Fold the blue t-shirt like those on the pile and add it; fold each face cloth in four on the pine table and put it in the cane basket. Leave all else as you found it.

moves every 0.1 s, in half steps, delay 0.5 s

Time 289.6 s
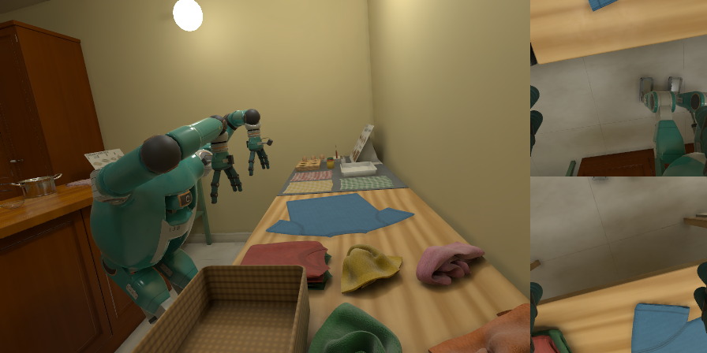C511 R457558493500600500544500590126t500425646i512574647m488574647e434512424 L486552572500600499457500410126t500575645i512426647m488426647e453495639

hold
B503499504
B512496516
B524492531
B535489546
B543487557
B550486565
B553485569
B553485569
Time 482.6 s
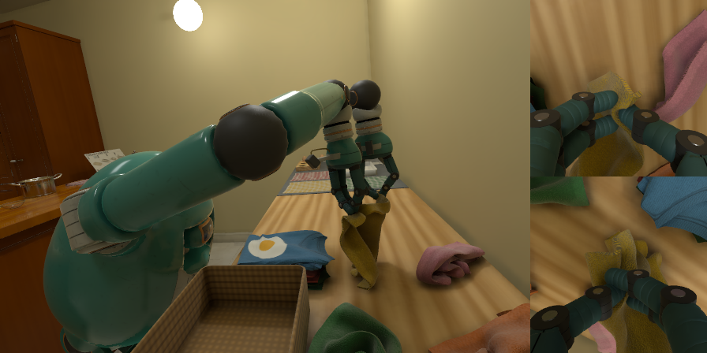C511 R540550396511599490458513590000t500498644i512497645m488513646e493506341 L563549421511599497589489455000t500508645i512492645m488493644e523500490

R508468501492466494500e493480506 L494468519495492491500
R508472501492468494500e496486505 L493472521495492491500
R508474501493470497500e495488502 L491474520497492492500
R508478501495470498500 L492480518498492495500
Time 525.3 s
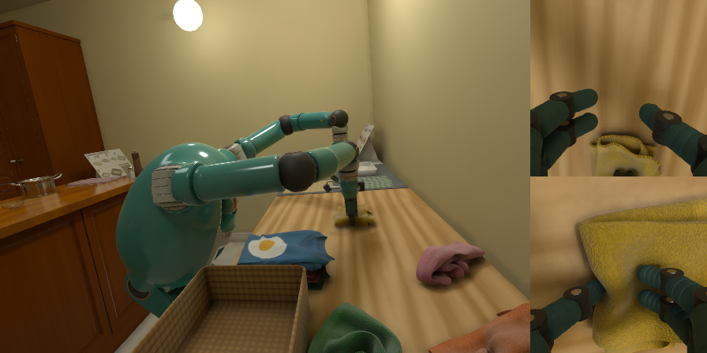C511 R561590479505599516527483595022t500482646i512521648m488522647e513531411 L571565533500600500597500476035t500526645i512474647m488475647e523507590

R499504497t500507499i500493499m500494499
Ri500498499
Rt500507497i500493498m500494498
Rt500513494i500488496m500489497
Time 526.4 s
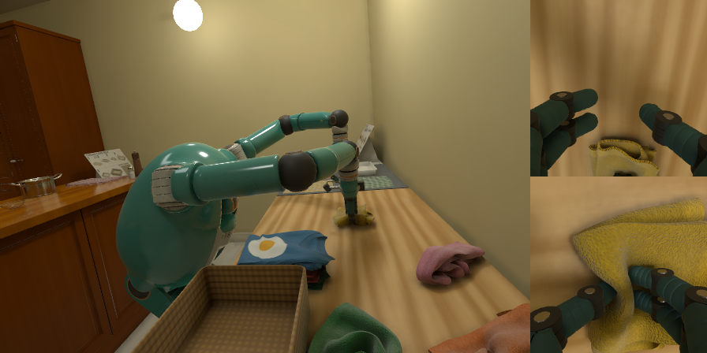C511 R561590479505599516527483595008t500491646i512515647m488516647e513531411 L571565533500600500597500476035t500526645i512474647m488475647e523507590

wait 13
R500482500
R498464499
R498452499497502501500m500487495
R499446502
R497440503499504502500
R495438502499506502500
R495436502500506500500e494462504 Le500500500
R493438501500506500500e491458500
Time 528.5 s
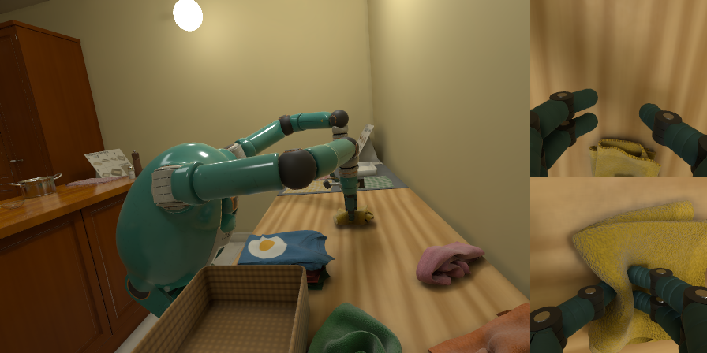C511 R561585479505599515528484595007t500491646i512515647m488515647e513527411 L571565533500600500597500476035t500526645i512474647m488475647e523507590

R490438498500510500500e492464499
R487440494500514500500e490468493
R483446488500514500500
R483450484500514500500
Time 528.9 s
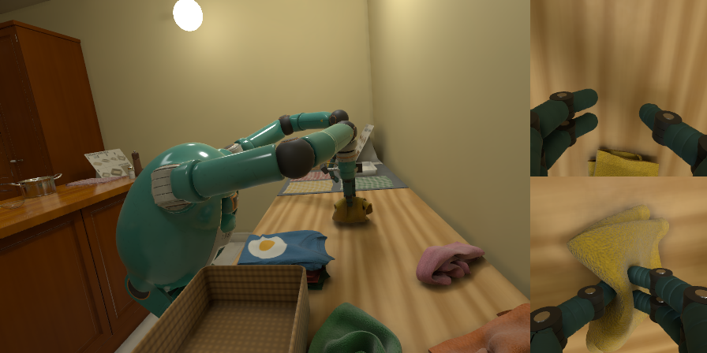C511 R560572480504599514531485594007t500491646i512515647m488515646e512520413 L571565533500600500597500476035t500526645i512474647m488475647e523507590

R482454481500514500500
R484462482501512503500
R490478489
R497494497500502500500
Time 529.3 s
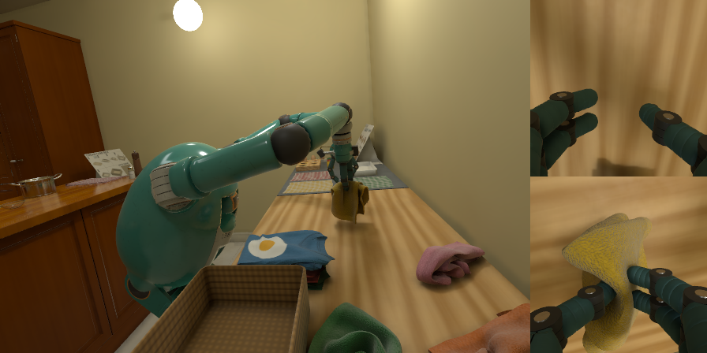C511 R558558479506599514539485591007t500491646i512514647m488515646e510513411 L571565533500600500597500476035t500526645i512474647m488475647e523507590

hold
hold
hold
hold
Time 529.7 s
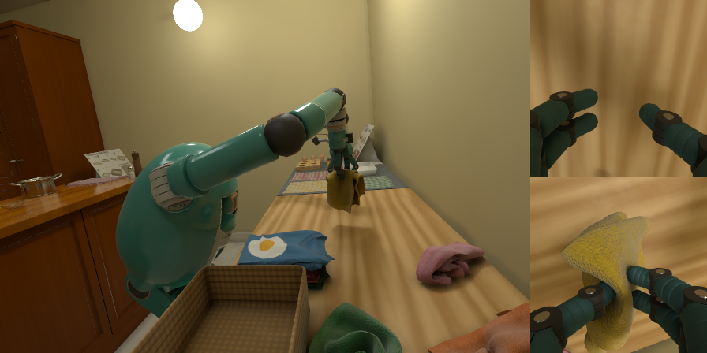C511 R554549475507599514547485587006t500491646i512514647m488515646e508509408 L571565533500600500597500476035t500526645i512474647m488475647e523507590

hold
hold
hold
hold
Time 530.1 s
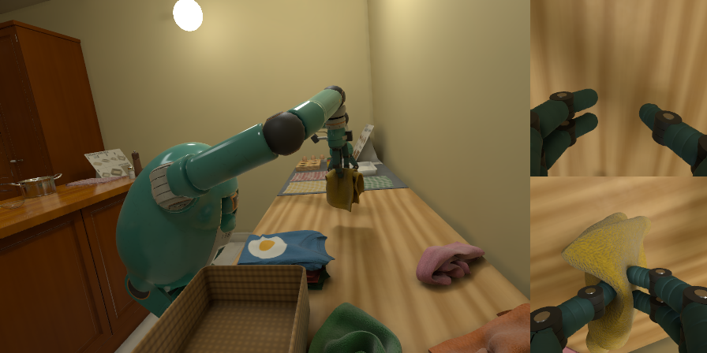C511 R554549475507599513547485587006t500491646i512514647m488515646e508509408 L571565533500600500597500476035t500526645i512474647m488475647e523507590

hold
hold
hold
hold
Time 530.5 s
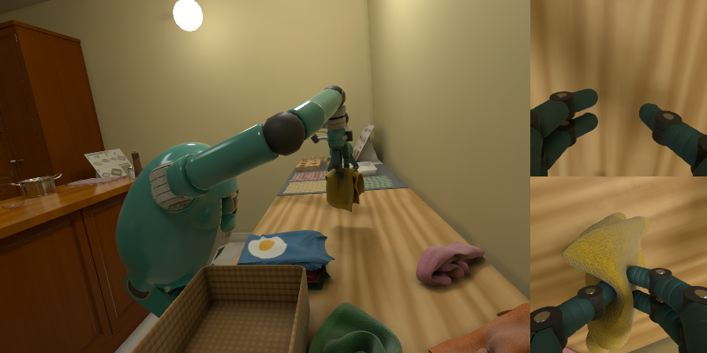C511 R554549475507599513547485587006t500491646i512514647m488515646e508509408 L571565533500600500597500476035t500526645i512474647m488475647e523507590

hold
hold
hold
hold
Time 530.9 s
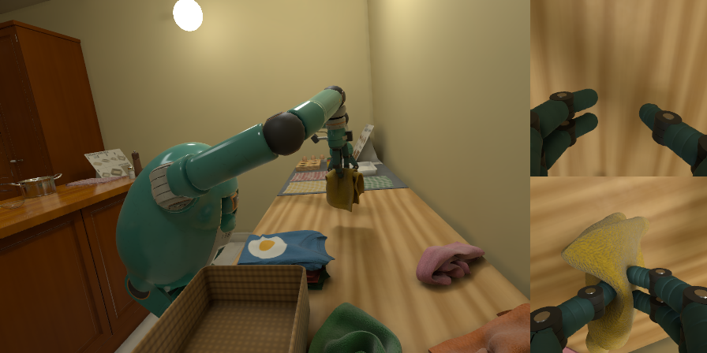C511 R554549475507599513547485587006t500491646i512514647m488515646e508509408 L571565533500600500597500476035t500526645i512474647m488475647e523507590

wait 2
R501494474500508500500
R501490448500516500500
R500488432501520498500
R497488429501522498500e472492446
R495488423503524499500e468490444
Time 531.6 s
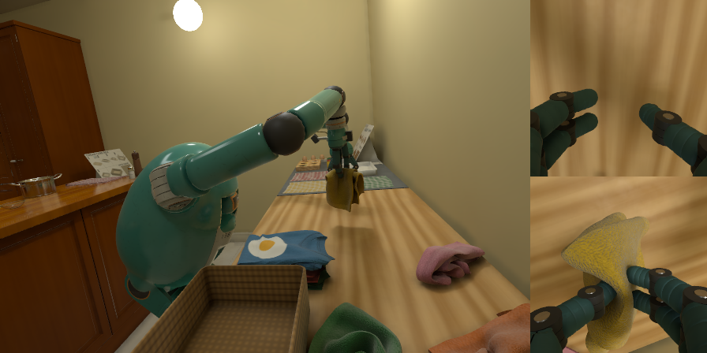C511 R554549475507599513547485587006t500491646i512514647m488515646e508509408 L571565533500600500597500476035t500526645i512474647m488475647e523507590

R495488419502526501500
R494492412500528500500
R491494408501528498500
R489498403501530498500
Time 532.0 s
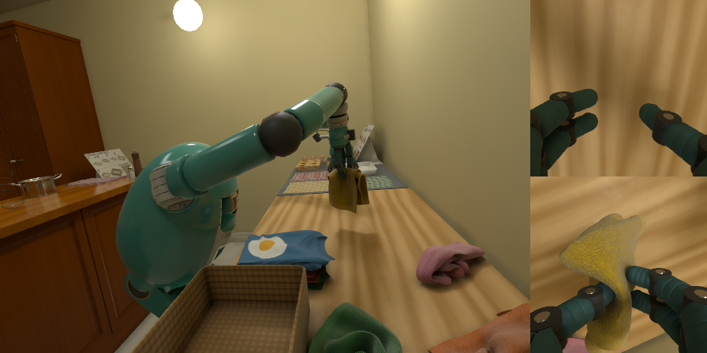C511 R554547463510599513557484581006t500491645i512514647m488515646e504508398 L571565532500600500597500476035t500526645i512474647m488475647e523507590

R486500399501534498500e446500440
R485500397501536498500e438500442
R481502395501536498500e437502445
R479504394501536498500
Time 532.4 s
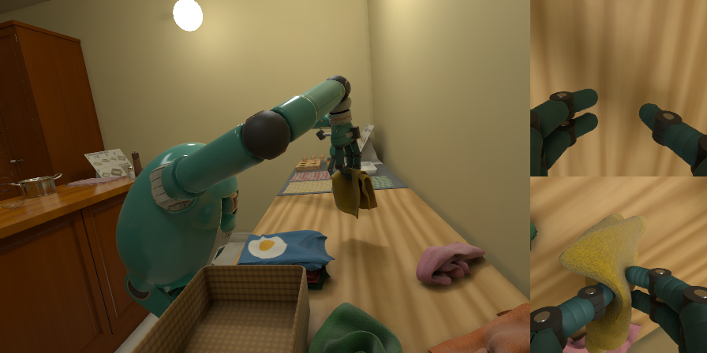C511 R553545445513599511572483567006t500491645i512514647m488515646e495508384 L571565533500600500597500476035t500526645i512474647m488475647e523507590

R479502394502536496500
R477504395502536496500
R474504396501536498500
R473504398501534498500
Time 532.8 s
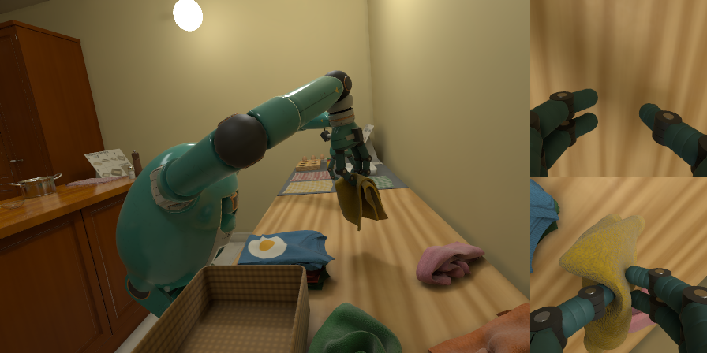C511 R550545422517598509586481547006t500491645i512514647m488515646e482508371 L571565533500600500597500476035t500526645i512474647m488475647e523507590

R473506398499534497500
R474506403499532497500e441500480
R472508406499532497500
R471510413499530497500
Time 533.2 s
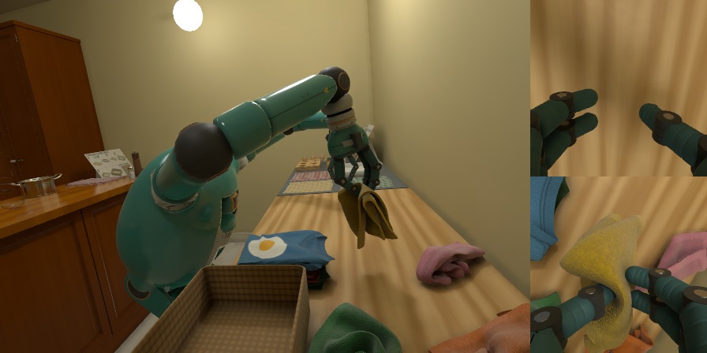C511 R545546399522598505595478522006t500492645i512514647m488515646e468511362 L571565533500600500597500476035t500526645i512474647m488475647e523507590

R473514422501528498500
R471516437501522498500
R466520448499514497500
R460526462498508499500
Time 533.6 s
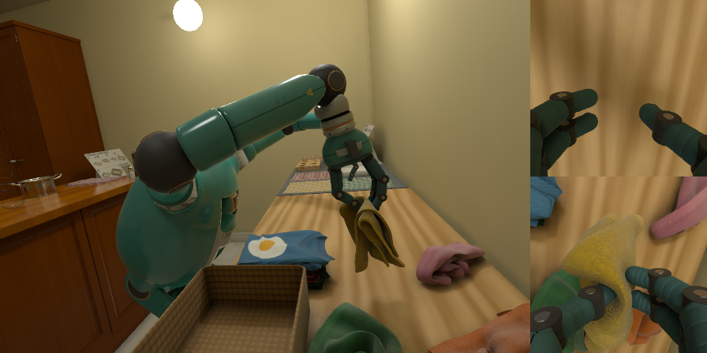C511 R539547376524597499597476497005t500492645i512514647m488515646e455511357 L571565533500600500597500476035t500526645i512474647m488475647e523508590

R459530475
R474520489
R490508498
hold
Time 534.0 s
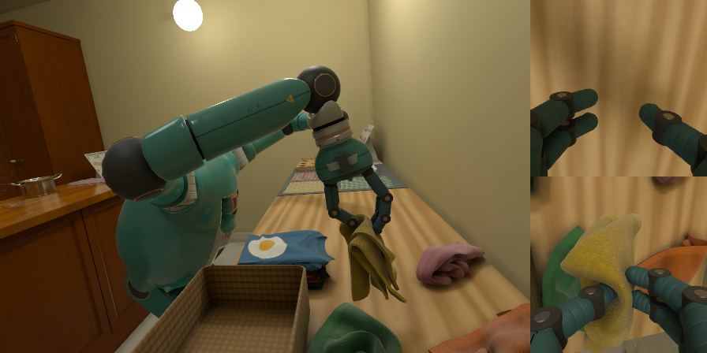C511 R533550360525597495594474479005t500492645i512514647m488515646e445513355 L571565533500600500597500476035t500526645i512474647m488475647e523507590

hold
hold
hold
hold
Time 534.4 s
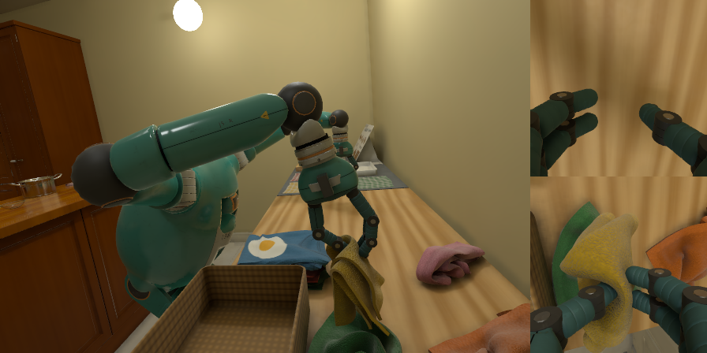C511 R526555356525597493594474478005t500492645i512514647m488515646e438513354 L571565533500600500597500476035t500526645i512474647m488475647e523507590

hold
hold
hold
hold
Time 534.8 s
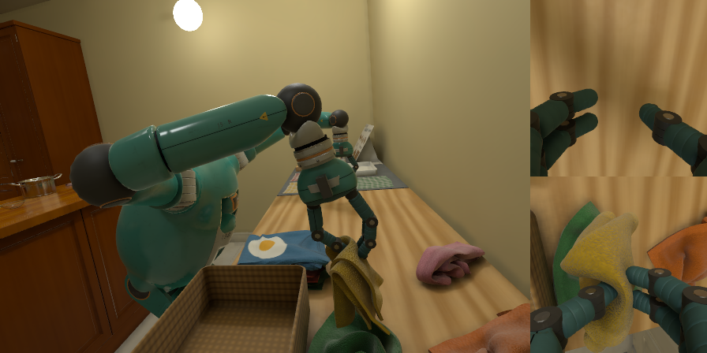C511 R526555356525597493594474478005t500492645i512514647m488515646e438513354 L571565533500600500597500476035t500526645i512474647m488475647e523507590

hold
hold
hold
hold
